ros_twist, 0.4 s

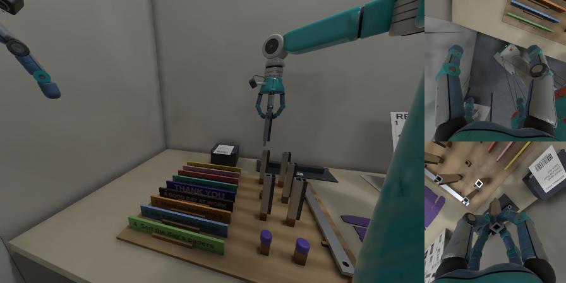R 371 -598 247, -2 2 -100, 45 -89 -2, 11, tips 0 -13 122, 16 0 122, 0 11 123, -15 0 122. L 419 6 325, 0 0 -100, 0 -100 0, 126, tips 0 73 123, 73 0 123, 0 -73 123, -73 0 123. Base. Head -46 17. Camera 142 -67 318, 66 -68 -30, -72 -70 0

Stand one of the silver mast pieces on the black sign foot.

right_twist: {linear: {x: 0.087, y: -0.170, z: -0.149}, angular: {x: 0.01, y: -0.01, z: -0.03}}
right_gripper: {position: 0.000}
right_thumb: {thumb_x: 0.000, thumb_y: 0.000, thumb_z: 0.000}
right_index: {index_x: 0.000, index_y: 0.000, index_z: 0.000}
right_middle: {middle_x: 0.000, middle_y: 0.000, middle_z: 0.000}
right_ring: {ring_x: 0.000, ring_y: 0.000, ring_z: 0.000}
left_twist: {linear: {x: 0.000, y: 0.000, z: 0.000}, angular: {x: 0.00, y: 0.00, z: 0.00}}
left_gripper: {position: 0.126}
left_thumb: {thumb_x: 0.000, thumb_y: 0.000, thumb_z: 0.000}
left_index: {index_x: 0.000, index_y: 0.000, index_z: 0.000}
left_middle: {middle_x: 0.000, middle_y: 0.000, middle_z: 0.000}
left_ring: {ring_x: 0.000, ring_y: 0.000, ring_z: 0.000}
cmd_vel: {linear: {x: 0.000, y: 0.000}, angular: {z: 0.000}}
head: {pan: 0.00, tilt: 0.00}
